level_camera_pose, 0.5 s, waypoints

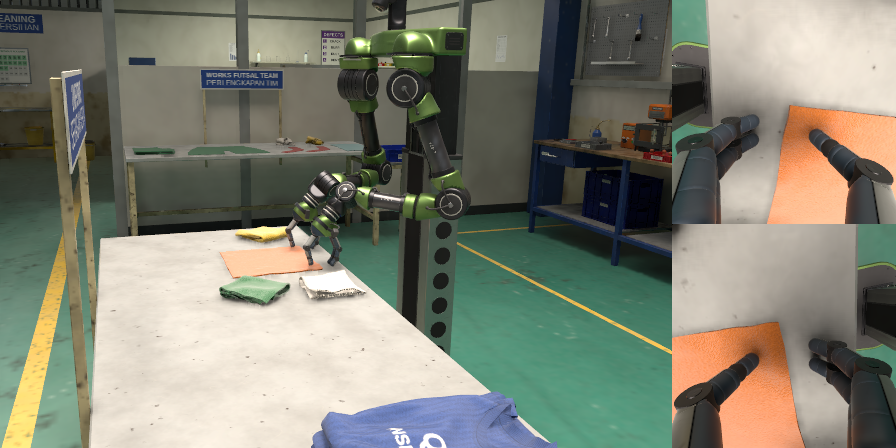R -112 616 2244, -8 100 -3, 97 9 22, 54, tips 0 -36 145, 12 35 147, -12 35 146. L -40 616 2033, -8 100 -3, -92 -9 -38, 54, tips 0 36 145, 12 -35 147, -12 -35 147. Base. Camera 1441, 0 23 97, 100 -1 0
R472654811492600497597509522054t500500500i500500500m500500500 L490654758492600497408491462054t500500500i500500500m500500500 B500500500

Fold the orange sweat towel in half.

R469644810494600498597506525054 L487643757494600498407494464054
